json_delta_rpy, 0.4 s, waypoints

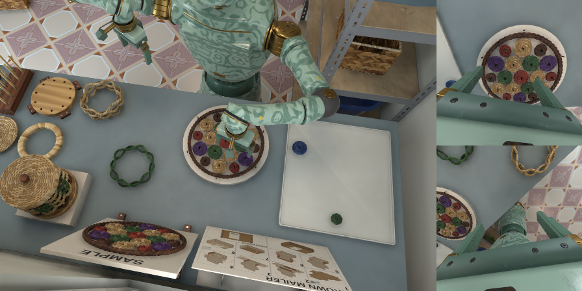R 397 -210 280, 1 0 -100, -33 -95 -1, 110. L 550 211 147, 1 0 -100, -10 -99 0, 106. Base. Camera 965 332 1140, -37 -16 -92, -37 93 -1

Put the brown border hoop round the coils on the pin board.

{"right": {"position": {"x": 0.0, "y": 0.0, "z": 0.1}}, "left": {"position": {"x": 35.7, "y": 96.5, "z": 0.0}, "rotation": {"roll": 0.1, "pitch": 0.2, "yaw": 0.1}, "grip": 1.00}, "base": {"forward": -0.1, "left": 0.0, "turn_left": 0.0}}
